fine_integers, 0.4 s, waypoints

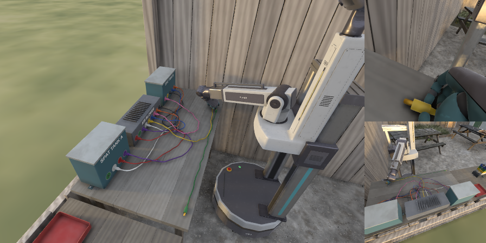R 426 -342 -2, 5 -41 -91, -100 4 -7, 0, tips 16 34 104, 20 58 102, 6 34 82, -9 30 75, -17 31 66. Base. Camera 410 1046 902, 15 -77 -62, -98 -21 2
42626,-34190,-223,19522,-20685,5006,0,1647,3432,10390,2040,5813,10237,619,3449,8228,-859,3047,7478,-1720,3110,6619,0,0,0

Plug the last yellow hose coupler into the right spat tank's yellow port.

44667,-34101,5129,21055,-19524,5241,0,1946,4417,9772,2039,4991,9812,685,3232,7562,-847,2880,6848,-1576,3022,5925,15,0,3
